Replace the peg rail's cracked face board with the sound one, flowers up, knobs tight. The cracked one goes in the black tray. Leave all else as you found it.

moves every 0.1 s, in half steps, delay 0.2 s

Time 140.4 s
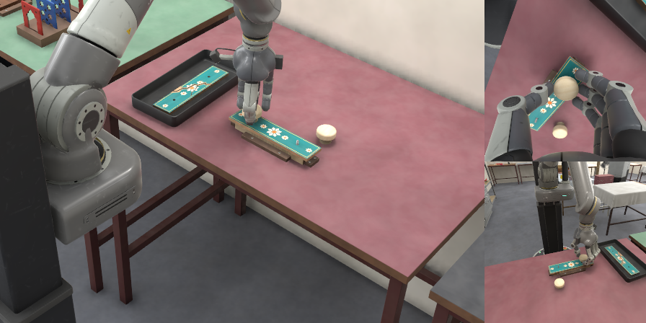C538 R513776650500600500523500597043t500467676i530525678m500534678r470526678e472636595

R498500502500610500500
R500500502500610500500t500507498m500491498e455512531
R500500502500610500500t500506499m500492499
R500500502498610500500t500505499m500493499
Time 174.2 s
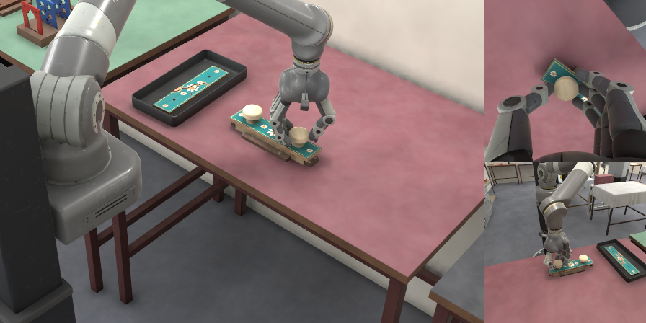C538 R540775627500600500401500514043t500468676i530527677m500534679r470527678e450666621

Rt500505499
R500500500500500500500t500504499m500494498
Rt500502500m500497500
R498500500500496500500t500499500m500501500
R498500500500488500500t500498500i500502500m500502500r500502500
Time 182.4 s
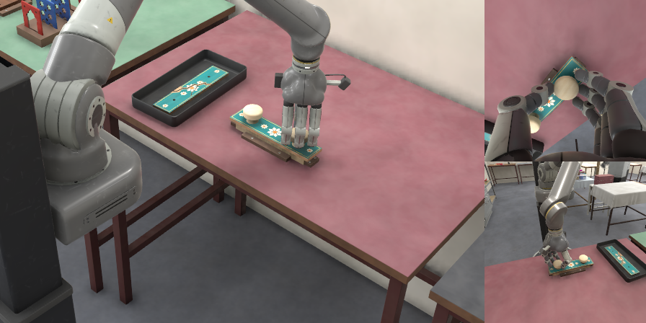C538 R540776628500600500472500404043t500468676i530525677m500534678r470526677e459653612

R500500498500610500500
R500500498500610500500
R500500498500608500500
R500500498500590500500
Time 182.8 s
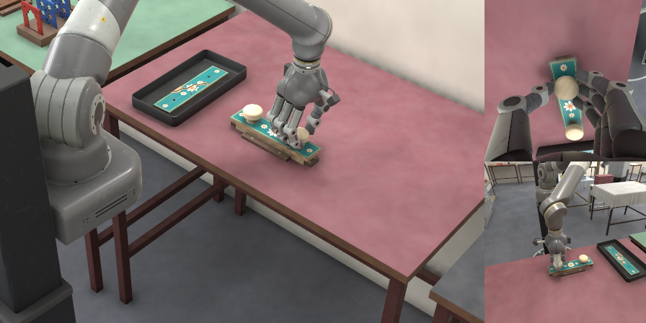C538 R540776628500600500415500448043t500468676i530525677m500534679r470526677e454659617

R500500498500566500500
R500500500500536500500
R500500500500512500500
hold
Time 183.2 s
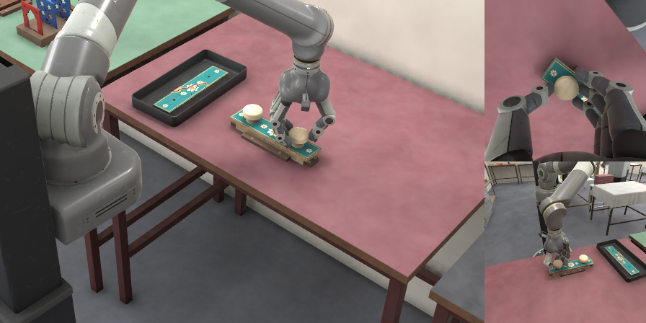C538 R540776627500600500401500515043t500468676i530525677m500534679r470526677e450667621

hold
hold
hold
R498500500500498500500t500503499m500495499
R498500502500494500500t500499500m500499500
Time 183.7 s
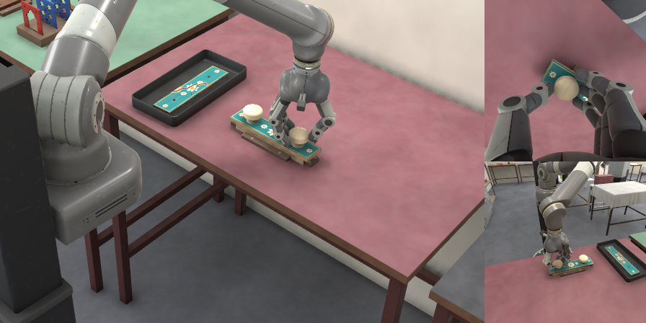C538 R540776627500600500402500520043t500468676i530525677m500534679r470526677e450668621

R498500502500488500500t500499500i500502500m500502500r500502500
R498500500500478500500t500498500i500503500m500503500r500503500
R498500500500458500500t500497500i500505500m500504500r500505500
R498500500500438500500t500493500i500510500m500506500r500509500
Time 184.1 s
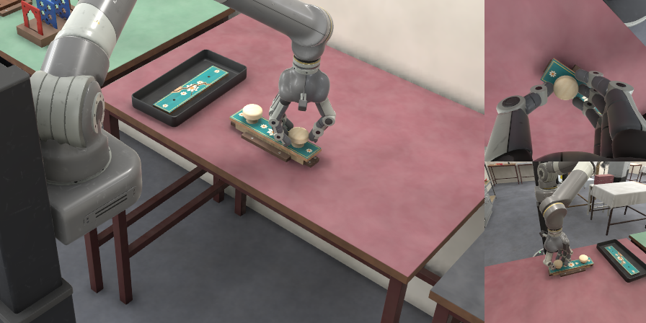C538 R540776628500600501401500513046t500466676i530526677m500535679r470527677e450667621

R500498498500414500500t500493500m500503500r500508501
R500500498500396500500t500495500i500507501m500500499r500506501
R500500498500390500500t500498500
R500498498500388500500r500502500e523462476
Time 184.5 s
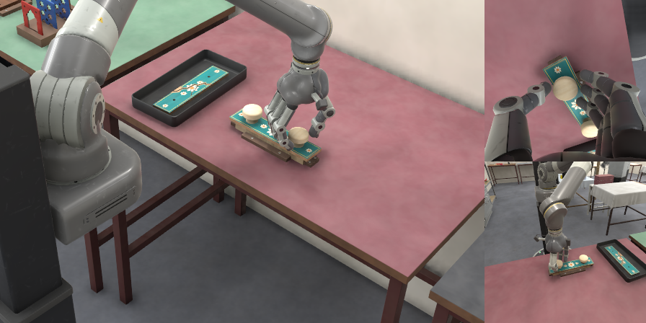C538 R540776627499600500409500458056t500460676i530535677m500540679r470535678e453661618

R500498500500388500500i500501500
R500500500500388500500
R502500498502388500500
R502498498502390500500
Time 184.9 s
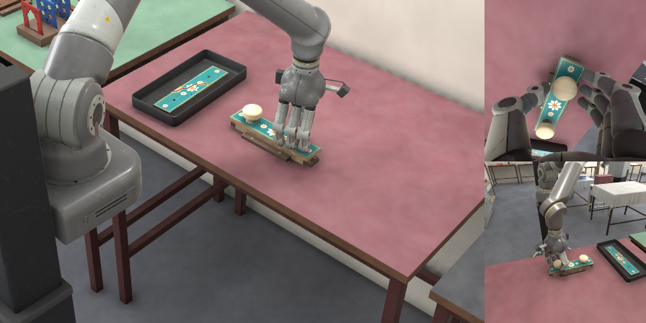C538 R540776627500600500473500404055t500459676i530538678m500538678r470538678e459653613

R500498500500390500500
R500500500500388500500
R500500500500388500500
R500498500500390500500
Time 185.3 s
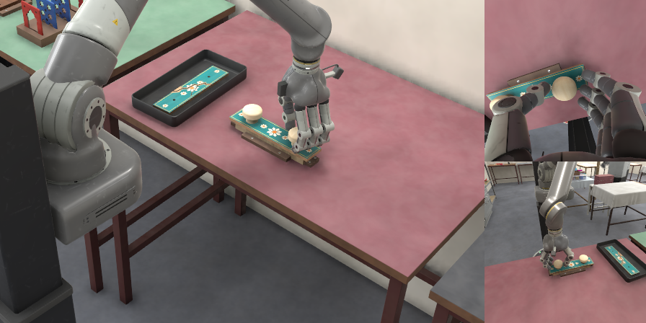C538 R540776627500600500565500424055t500459676i530538678m500538678r470538678e468644603

R500498500502390502500
R500500500502388502500
R500500500500388500500
R500498502500390500500
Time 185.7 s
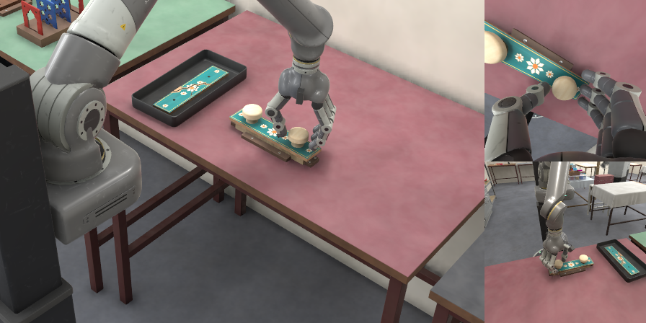C538 R540776627500600500599500490055t500459676i530538678m500538678r470538678e474640597

R500500502500390500500
R502500500500388500500
R500500500500388502500
R498500500502390502500e526496471
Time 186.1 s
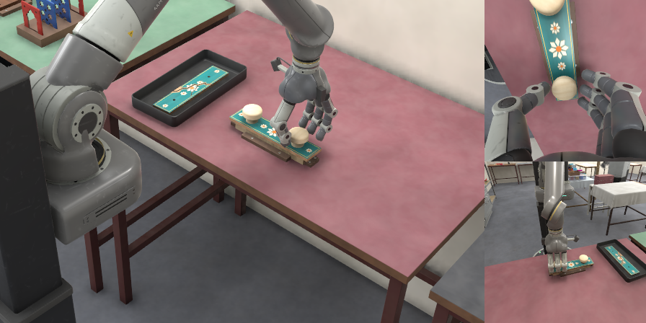C538 R540776628500600500572500569055t500459676i530538678m500538678r470538678e481637589

R498500500502390500500
R500500500500388500500
R500500500500388500500
R500500500500388500500
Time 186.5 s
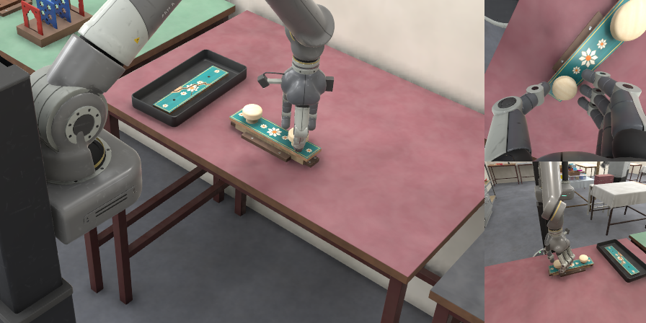C538 R540776628500600500494500600055t500459676i530538678m500538678r470538678e487636582

R498500498500390500500
R498500500500390500500
R500500500502388500500
R500500498500388502500
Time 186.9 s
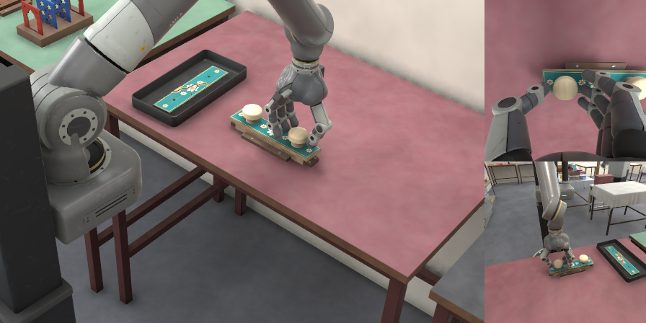C538 R540776627500600500420500560055t500459676i530538678m500538678r470538678e493637575

R500500498500392500500
R500500500502396500500
R498500500500410500500
R500500500500430500500
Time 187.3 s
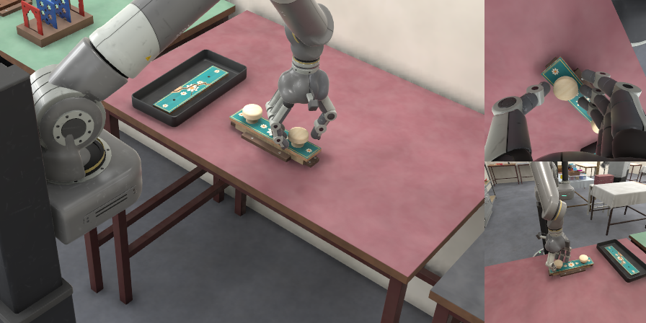C538 R540776627500600500402500479055t500459676i530538678m500538678r470538678e499639568

R500500500500462500500
R500500500500488500500
hold
hold
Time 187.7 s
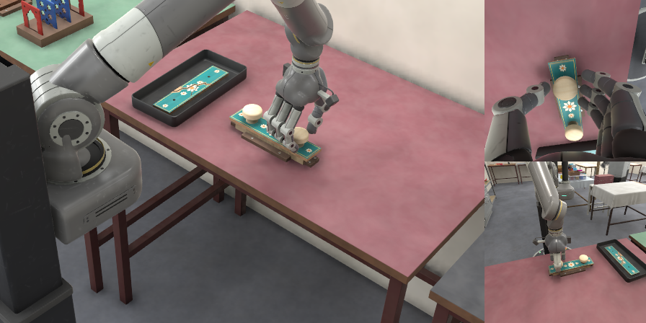C538 R540776627500600500420500439055t500459676i530538678m500538678r470538678e502640564

Rt500505500i500495500m500493500r500495500
Rm500491500
R500500500500502500500t500505500i500495500m500496500r500495500
R500500500500504500500t500505500i500495500m500501500r500495500
R502500500500504500500t500505500i500495500r500495500
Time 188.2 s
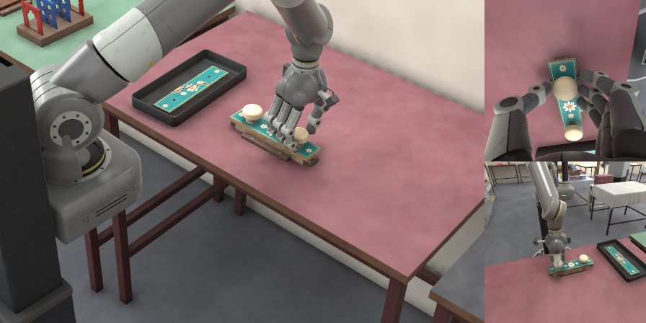C538 R540776627500600500420500440047t500463676i530534678m500532678r470534678e502640564

R502500500500508500500t500504499i500498500m500497500r500499500
R502500500500516500500t500512496i500495498m500492498r500495498
R502500500500526500500t500520493i500492497m500487497r500492497
R500500502500548500500m500487497
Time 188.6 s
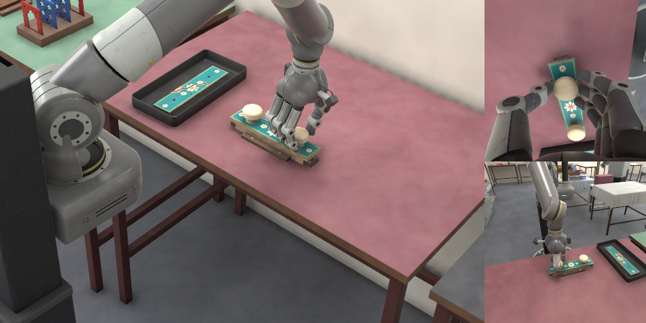C538 R540776627500600500417500444044t500466676i530530678m500534678r470530678e502640565

R500498502500570500500t500517495i500493499m500483497r500493499
R498498500500590500500t500514496m500481496
R498500500500604500500t500512497i500498500r500498500
R498500502500610498500t500510498i500501501m500485498r500501501e470488535
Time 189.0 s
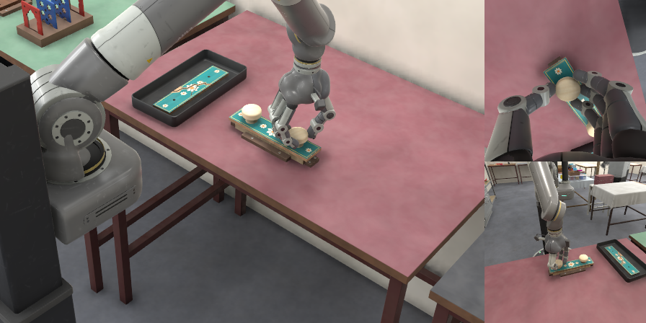C538 R541776627499600500401499484042t500472674i530521675m500536678r470522675e501640567

R498500502500612498500t500507498i500503501m500486498r500503501
R498500502500610500500t500506498i500504501m500488498r500504501
R498500500498610500500t500505499i500504501m500490498r500504501
R500500500498610500500t500504499i500504501r500504501
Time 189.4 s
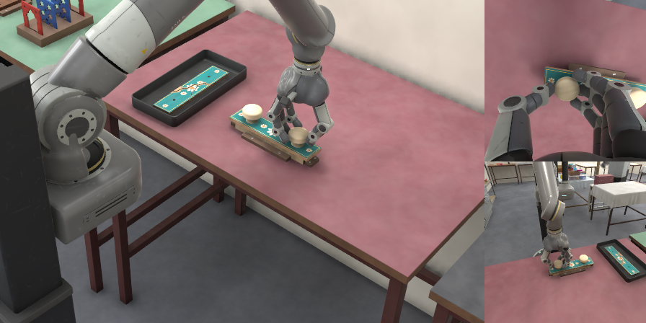C538 R540776627500600501423499564042t500469675i530522676m500535679r470522676e495637573

R500500500498610500500m500491498
R500500500498610500500m500490498
R500500500498612498500t500506499
R500500500498612498500t500507498i500499500m500489498r500499500
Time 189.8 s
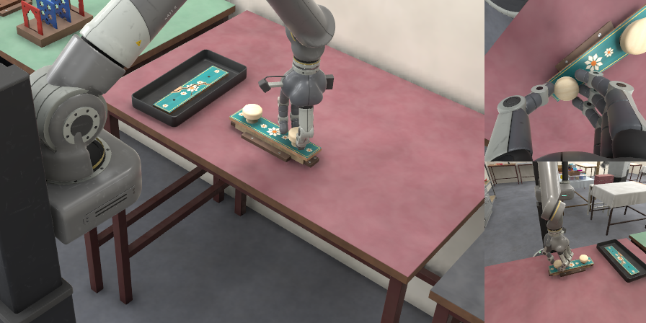C538 R540776627499600500497500600043t500468676i530526677m500534678r470526677e489636580

R500500498500610500500t500508498e466504536
R500500500500610500500
R498500500500610500500r500499500
R500500500500610500500
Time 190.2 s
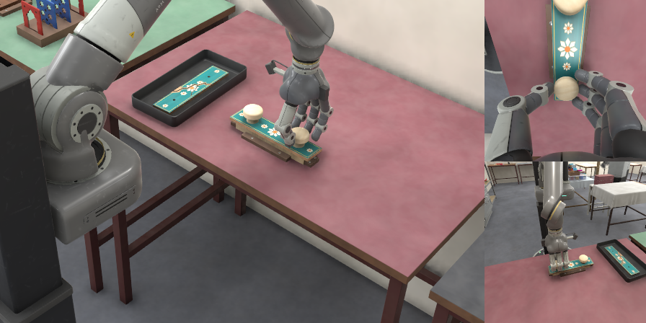C538 R540776627500600500574500567043t500468676i530525677m500534678r470526677e482637588

R500500500498610500500t500507498
R500500500498612500500
R500500500500610500500t500506499m500491498r500501500
R500500500500610500500i500501500m500490498
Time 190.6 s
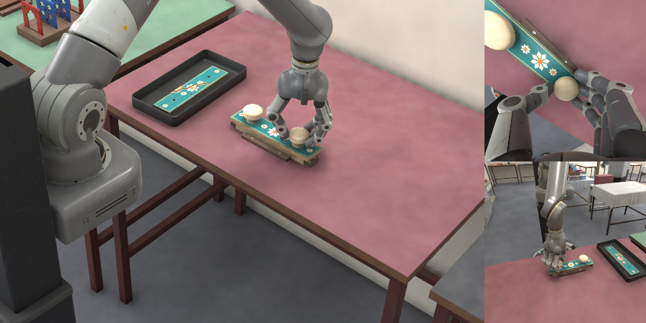C538 R540776628500600500599500488043t500468676i530525677m500534679r470525677e475639596

R500500500500610500500
R500500500500610500500m500491498
R502500500500610500500
R502500500500610500500
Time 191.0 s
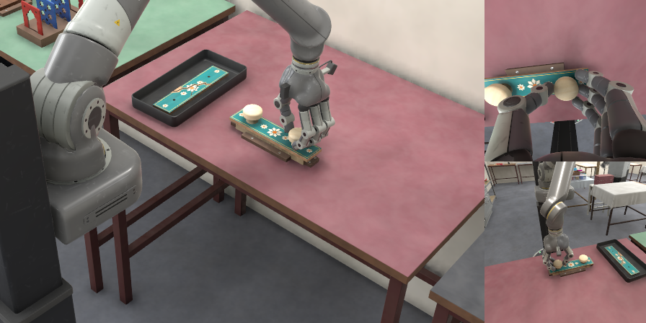C538 R540776628500600500556500417043t500468676i530526677m500534678r470526677e468643603

R502500500500612500500
R502500500498612500500
R502500500498610500500
R500500500500610500500
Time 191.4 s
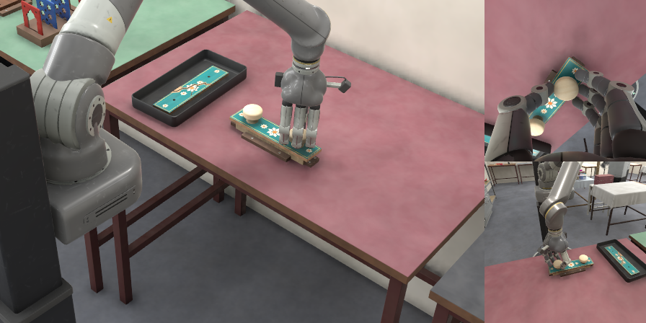C538 R540776628500600500473500404043t500468676i530526677m500534678r470526677e461650610

R500500498500610500500e470546528
R500500498500610500500t500506498
R502500500500606500500
R500500498500590500500
